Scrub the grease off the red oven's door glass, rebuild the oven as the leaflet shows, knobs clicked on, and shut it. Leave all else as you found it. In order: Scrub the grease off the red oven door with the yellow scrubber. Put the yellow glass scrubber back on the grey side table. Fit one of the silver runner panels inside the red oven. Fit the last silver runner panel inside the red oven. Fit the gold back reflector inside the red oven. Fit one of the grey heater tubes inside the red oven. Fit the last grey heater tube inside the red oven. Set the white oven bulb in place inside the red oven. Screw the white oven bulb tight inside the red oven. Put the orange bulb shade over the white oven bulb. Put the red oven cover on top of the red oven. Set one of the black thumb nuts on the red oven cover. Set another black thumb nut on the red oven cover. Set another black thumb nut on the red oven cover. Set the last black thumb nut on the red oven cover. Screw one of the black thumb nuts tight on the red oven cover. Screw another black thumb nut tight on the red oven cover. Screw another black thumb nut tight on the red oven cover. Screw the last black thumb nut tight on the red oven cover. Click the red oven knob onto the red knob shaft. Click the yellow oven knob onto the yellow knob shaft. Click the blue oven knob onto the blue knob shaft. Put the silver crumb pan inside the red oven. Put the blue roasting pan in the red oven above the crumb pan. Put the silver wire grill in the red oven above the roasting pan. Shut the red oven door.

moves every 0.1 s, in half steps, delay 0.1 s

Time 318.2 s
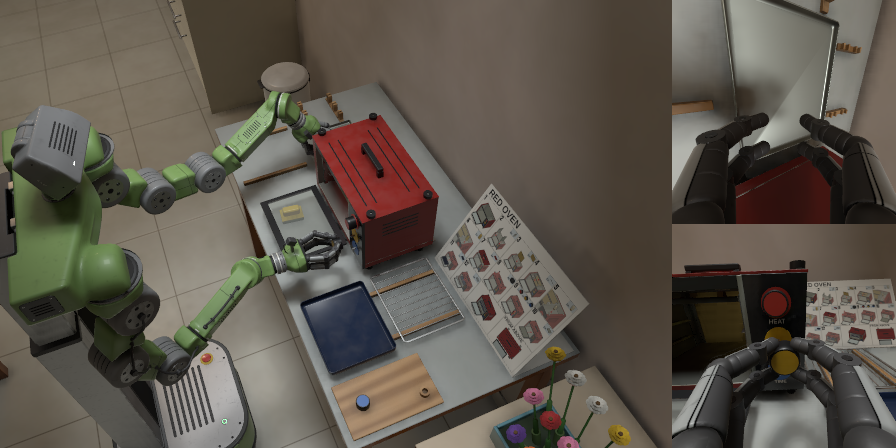C551 R488826496593501537537500407011t519488645i518515645m482514645r482487646e380837415 L479839612549585519579447531033t518525647i518475646m482476646r482524647e392805550

R503502504
hold
R500498498
R500498498
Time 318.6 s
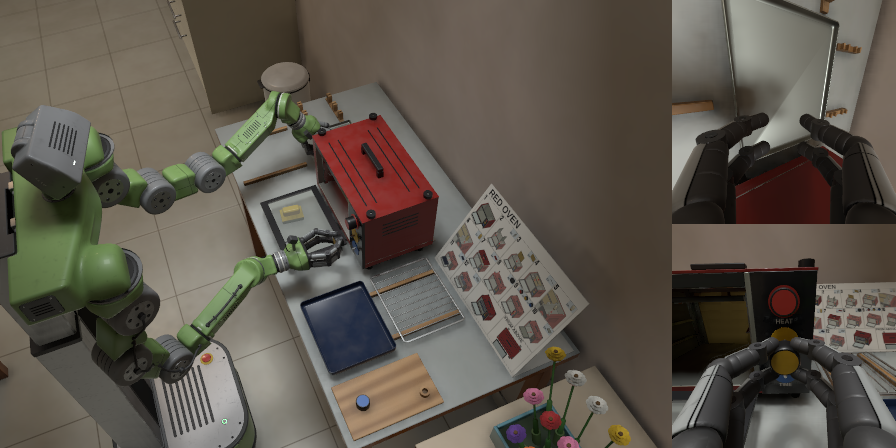C551 R489827498593499537537500407011t519488645i518515645m482514645r482487646e381838416 L479839612549585519579447531033t518525647i518475646m482476646r482524647e392805550

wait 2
Ri501479490m501480491r501520490
Ri501479490m501480491r501520490
R499498496i501479490m501480491r501520490
Ri501479490m501480491r501520490
Ri501479490m501480491r501520490
Ri501479490m501480491r501520490
Ri501479490m501480491r501520490
Ri501479490m501480491r501520490
R508498500i501479490m501480491r501520490
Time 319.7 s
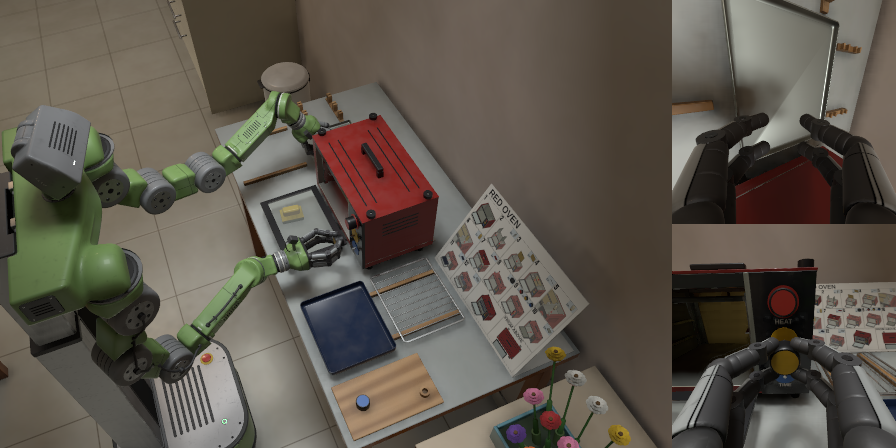C551 R489827498593499537537500407011t519488645i518515645m482514645r482487646e381838416 L479839612549585519579447531033t518525647i518475646m482476646r482524647e392805550

R522498506i501479490m501480491r501520490
R531498510500500502500i501479490m501480491r501520490
R529498511i502479490m502480491r502520490
R522498508i502479490m502480491r502520490
